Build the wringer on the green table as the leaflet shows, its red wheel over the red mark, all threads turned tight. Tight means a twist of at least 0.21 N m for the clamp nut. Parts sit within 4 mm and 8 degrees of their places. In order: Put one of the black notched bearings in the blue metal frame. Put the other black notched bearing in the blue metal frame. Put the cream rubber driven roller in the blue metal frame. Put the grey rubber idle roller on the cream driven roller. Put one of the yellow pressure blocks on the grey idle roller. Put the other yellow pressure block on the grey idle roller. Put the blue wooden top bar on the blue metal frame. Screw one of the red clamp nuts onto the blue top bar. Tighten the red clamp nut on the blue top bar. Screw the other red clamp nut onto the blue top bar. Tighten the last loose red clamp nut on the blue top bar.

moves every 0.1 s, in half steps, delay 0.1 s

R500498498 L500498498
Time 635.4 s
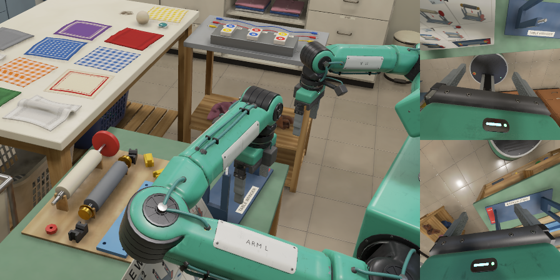C533 R577688558500600499446500416110e665646586 L531678473499600500554500584110e484635393

R501494496 L500494498
R501482496e496482501 L501482496e500486500
R501466496e496466501 L501466496e498470500
R501452496e496456501 L501454496e500458500
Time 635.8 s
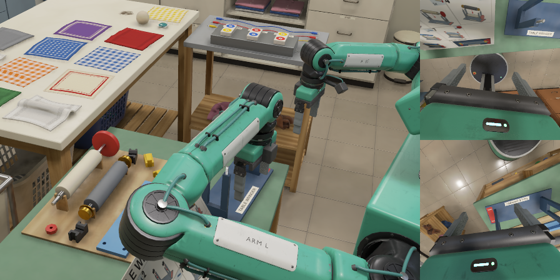C533 R577685558500600499446499416110e665644586 L531675473499600500554501584110e484633393

R500444498e496454501 L501446496e502456500
R500450498e496458501 L500452498e500460500
R500458498e496460501 L500458498e500462502
R500458498e496458501 L500458498e500460500
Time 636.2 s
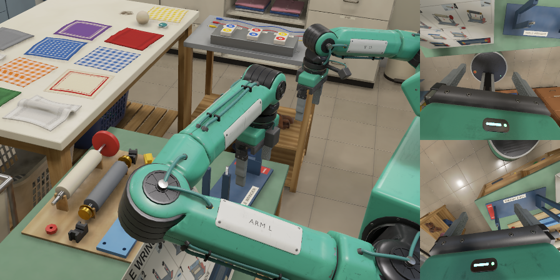C533 R577674558500600499446499416110e665635586 L531665473499600500554501584110e484624393

R501458496e496458501 L501458496e500460500
R501458496e496458501 L503460497e500462500
R501460496e498462501 L503462497e500466502
R500468498e498464501 L501470496e498470501
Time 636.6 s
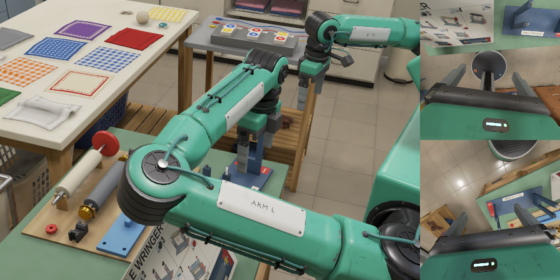C533 R577665558500600499446499416110e665625586 L532656473499600500554501584110e484614393

Re498478501 L501486496e496482499
hold
L499500498
R501496496
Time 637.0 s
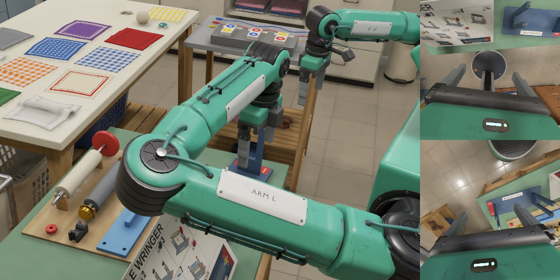C533 R577663558500600499446499416110e665621586 L532653473499600500554501584110e484610393

hold
hold
B500498504
B499495512
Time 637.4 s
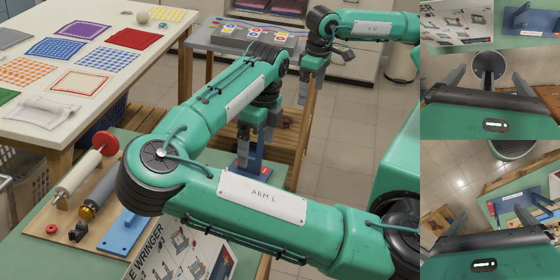C533 R577663558500600499446499416110e665621586 L531653473499600500554501584110e484610393

B499491521
B499487530
B498483538
B497480546
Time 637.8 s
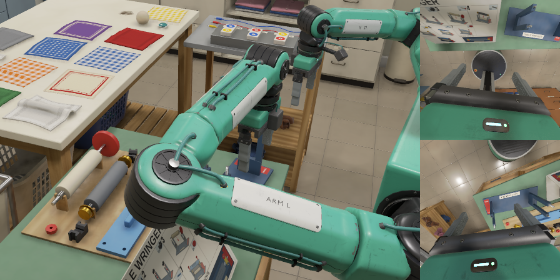C533 R570663557500600499453499412110e658621591 L531653469500600500547501588110e488610388

B498476554
B498474560
B497471566
B497469571
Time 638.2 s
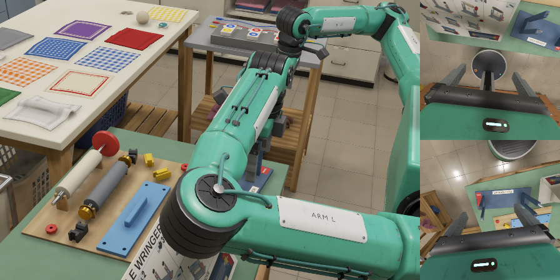C533 R555663554500600499468499405110e637621602 L532653461500600500532501595110e503610374

B498467575
B498466578
B498465580
B497465581
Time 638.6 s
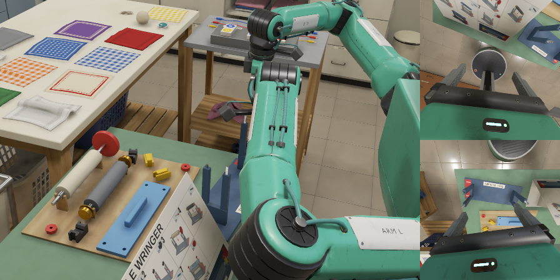C533 R536663546500600499491499400110e605621612 L535653450500600499509501600110e526610359

L502498499 B497465580
B497466578
B498467575
B498468573
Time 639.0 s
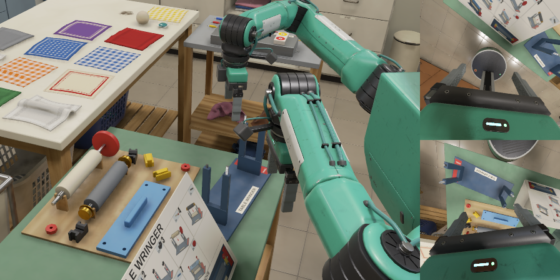C533 R519663534501600499516499401110e570621614 L541653440500600499484501599110e555610349

B498470569
B498473563
B498475557
B497478550
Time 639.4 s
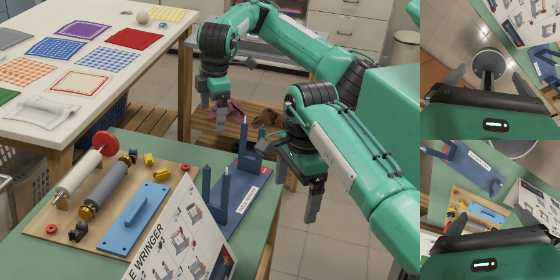C533 R507663520501600500536499407110e539621608 L548653432500600499464501593110e581610347

B498482542
B498485534
B499489525
B499493517
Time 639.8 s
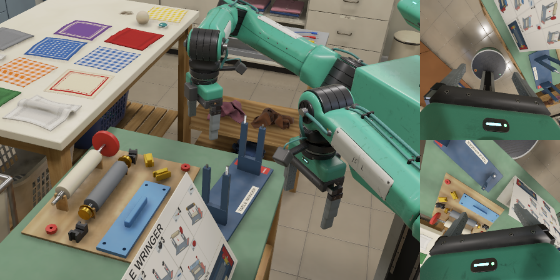C533 R501663511501600500547499412110e521621601 L552653429500600499453501588110e597610348

B500497508
hold
hold
hold
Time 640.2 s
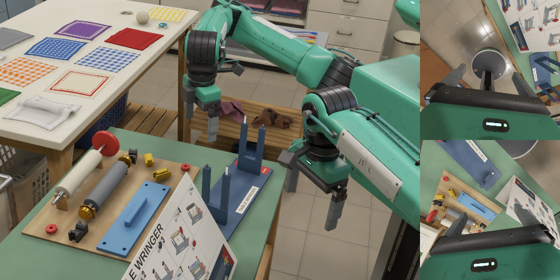C533 R500663508501600500549499413110e517621599 L553653428500600499451501587110e601610348

hold
hold
R498500500499504498500
R487504501496512493500
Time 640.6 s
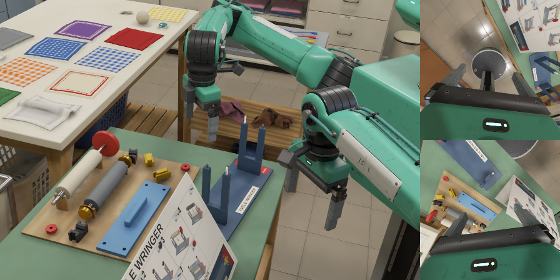C533 R500663509501600500548499412110e517621599 L553653428500600499451501587110e601610348

R474512504493522486500
R460518511489534479500
R448524518486544474500e503536511
R436532527485552470500e508542518
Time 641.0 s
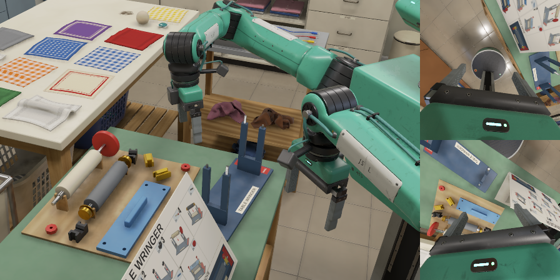C533 R493666510513599491528488405110e518624601 L553653428500600499451501587110e601610348

R424542541485560468500e508542516
R414548555486568466500e515542522
R412556573486574466500e521540526
R409562595488580466500
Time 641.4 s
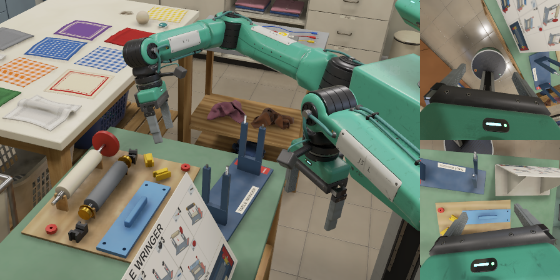C533 R474677521529591470476477406110e520633606 L553653428500600499451501587110e601610348

R412564614490580467500
R418568634493580469500
R429564645496578474500
R442558653497576477500
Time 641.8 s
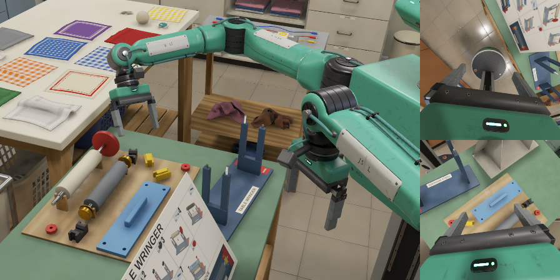C533 R455692548525581447422485440110e527639612 L553653428500600499451501587110e601610348

R455548650498568481500
R467538642501560486500
R480528625502550490500
R490518600502540492500
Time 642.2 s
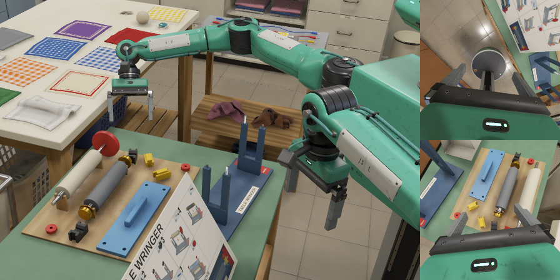C533 R446702580507578438401497485110e533641618 L553653428500600499451501587110e601610348

R496510573503528495500
R498504541502516499500
R501500515
hold
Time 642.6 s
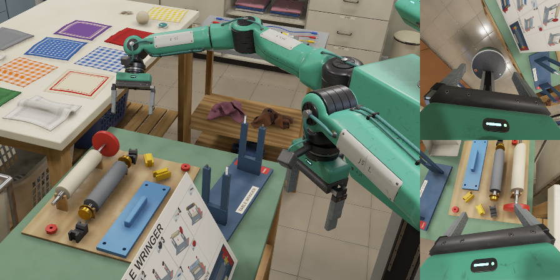C533 R444705594498579438400500503110e536641620 L553653428500600499451501587110e601610348

hold
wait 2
R505496497
R505494497
R505494497
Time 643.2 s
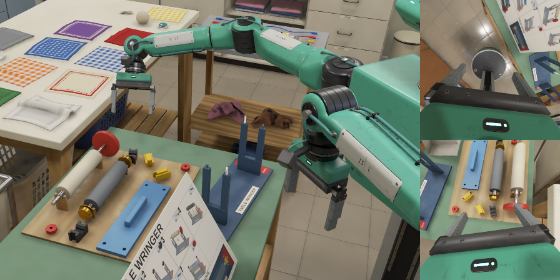C533 R444705594498579438400500503110e537641620 L553653428500600499451501587110e601610348

hold
hold
R501510494500500500460
R500526490502500500460
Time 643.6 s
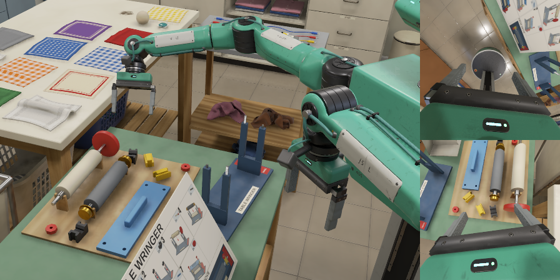C533 R444704594498579438400500503110e537641620 L553653428500600499451501587110e601610348

R499552485502498499460
R499574485500498498462
R500582490
R501578494
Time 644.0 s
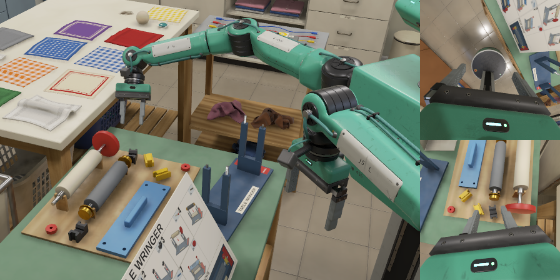C533 R444716591500579439400501502041e533644617 L553653428500600499451501587110e601610348

R502562499
R502542499501500502500
R502524499
R502510499
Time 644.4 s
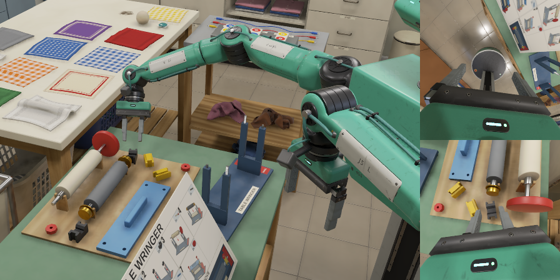C533 R444730591499579439400501502041e529648614 L553653428500600499451501587110e601610348

hold
hold
hold
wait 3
R504508501
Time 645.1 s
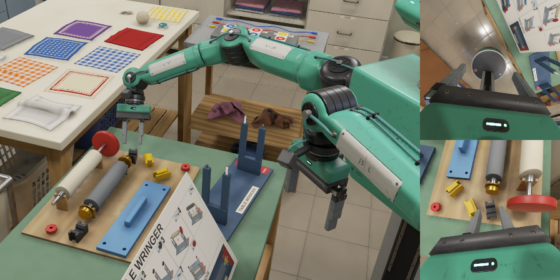C533 R444732591499579439400500502041e529648613 L553653428500600499451501587110e601610348

R504520501
R502536500500500498500
R501546502
R502542500
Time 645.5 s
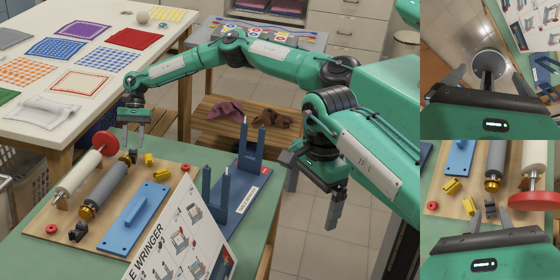C533 R444737591500580439400501502041e527651611 L553653428500600499451501587110e601610348

R504530501
R504516499
R504506499
R502500499
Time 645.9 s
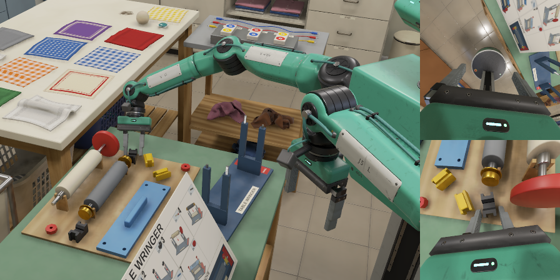C533 R444745592500580439400501502041e524655608 L553653428500600499451501587110e601610348

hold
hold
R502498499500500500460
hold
